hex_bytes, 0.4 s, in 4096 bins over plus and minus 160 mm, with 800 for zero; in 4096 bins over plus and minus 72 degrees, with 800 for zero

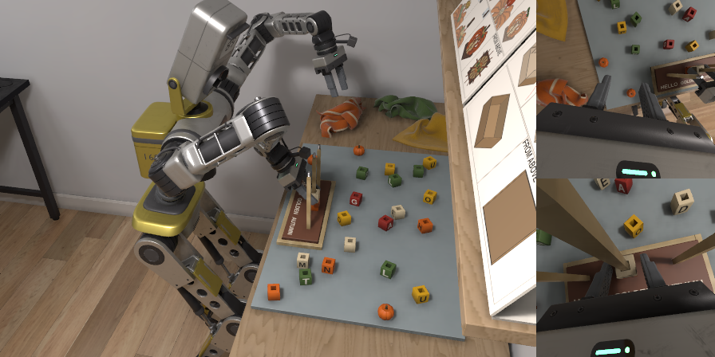R 96 945 1210, 63 77 -14, -22 0 -98, 47. L 189 753 1483, 30 93 -23, -60 0 -80, 47. Base. Camera 1027, -2 59 81, 100 4 0

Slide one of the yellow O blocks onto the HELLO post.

A6E80151F800800800922A73851AB980C8647F792F800800800
